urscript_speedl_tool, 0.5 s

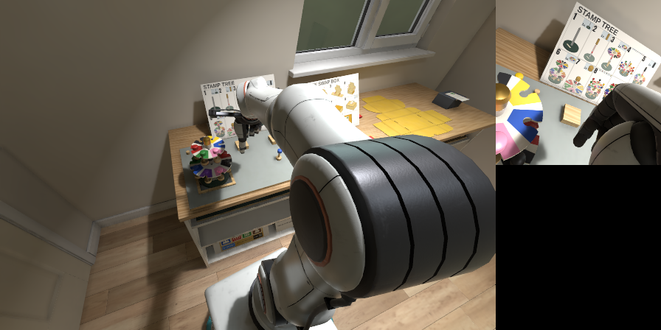R -24 493 592, -4 100 -3, -7 3 100, 22, tips 21 36 177, 21 97 178, 9 61 105, -14 57 94, -30 56 84. Camera 688, 0 72 69, 100 0 0

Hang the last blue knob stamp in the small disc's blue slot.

speedl(in_tool([-0.146, 0.056, 0.054, 0.01, 0.05, -0.49]), a=5)
rq_move(215)
set_thumb([0.000, 0.000, 0.000])
set_index([0.000, 0.000, 0.000])
set_middle([0.000, 0.000, 0.000])
set_ring([0.000, 0.000, 0.000])
set_little([0.000, 0.000, 0.000])
